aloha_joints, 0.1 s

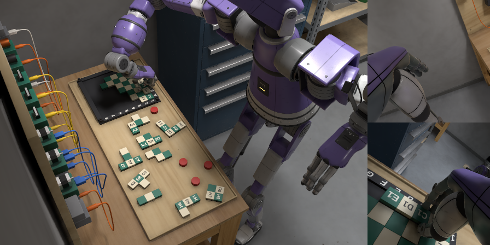R joints 86 78 -101 99 100 -93 -149, 251 -414 40, -2 -2 -100, -98 19 2, 23, tips 15 28 124, 24 65 125, 6 65 125, -10 43 56. L joints 83 108 -26 124 106 -85 24, 301 385 433, 0 0 -100, -100 0 0, 96, tips 15 12 123, 21 -106 124, 4 -106 125, -13 -107 122. Torso joints 497. Base. Camera 914 570 1260, -42 -47 -77, -76 65 2
[1.457, 1.891, -0.458, 2.159, 1.849, -1.486, 0.426, 1.00, 0.015, 0.012, 0.123, 0.021, -0.106, 0.124, 0.004, -0.106, 0.125, -0.013, -0.107, 0.122, 1.500, 1.355, -1.758, 1.726, 1.741, -1.626, -2.604, 0.23, 0.015, 0.028, 0.124, 0.024, 0.065, 0.125, 0.006, 0.065, 0.125, -0.010, 0.043, 0.056, 0.497, 0.000, 0.000, 0.000]

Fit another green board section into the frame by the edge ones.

[1.457, 1.891, -0.458, 2.159, 1.849, -1.487, 0.426, 1.00, 0.015, 0.012, 0.123, 0.021, -0.106, 0.124, 0.004, -0.106, 0.125, -0.013, -0.107, 0.122, 1.500, 1.355, -1.758, 1.726, 1.740, -1.626, -2.604, 0.09, 0.015, 0.029, 0.124, 0.024, 0.064, 0.125, 0.006, 0.064, 0.125, -0.010, 0.043, 0.056, 0.497, 0.000, 0.000, 0.000]
